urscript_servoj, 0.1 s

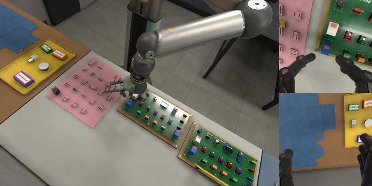R joints -33 137 23 90 -69 38 30, 536 -448 333, 0 0 -100, 0 100 0, 126, tips 0 -75 145, 23 74 147, 0 74 147, -23 74 147. L joints 97 62 -113 113 -68 -1 64, 463 309 106, 2 -9 -100, -25 96 -9, 39, tips 0 29 145, 23 -102 129, 0 -28 147, -23 -102 129. Torso joints 777. Base. Camera 795 484 728, -51 -21 -84, -56 82 13
servoj([-0.5839, 2.3873, 0.4011, 1.5676, -1.2045, 0.6546, 0.5279]) # right
rq_move(0) # right
set_thumb([0.000, -0.075, 0.145]) # right
set_index([0.023, 0.074, 0.147]) # right
set_middle([0.000, 0.074, 0.147]) # right
set_ring([-0.023, 0.074, 0.147]) # right
servoj([1.6993, 1.0739, -1.9758, 1.9705, -1.1945, -0.0154, 1.1243]) # left
rq_move(176) # left
set_thumb([0.000, 0.029, 0.145]) # left
set_index([0.023, -0.102, 0.129]) # left
set_middle([0.000, -0.028, 0.147]) # left
set_ring([-0.023, -0.102, 0.129]) # left
set_torso([0.777])
set_base([0.000, 0.000, 0.0000])

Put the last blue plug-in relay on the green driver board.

servoj([-0.5854, 2.3856, 0.4013, 1.5692, -1.2027, 0.6520, 0.5295]) # right
servoj([1.7510, 1.1076, -1.9452, 2.0050, -1.2388, 0.0318, 1.4715]) # left
rq_move(134) # left
set_thumb([0.000, 0.041, 0.145]) # left
set_index([0.023, -0.102, 0.130]) # left
set_middle([0.000, -0.040, 0.147]) # left
set_torso([0.778])
set_base([0.000, 0.000, -0.0004])
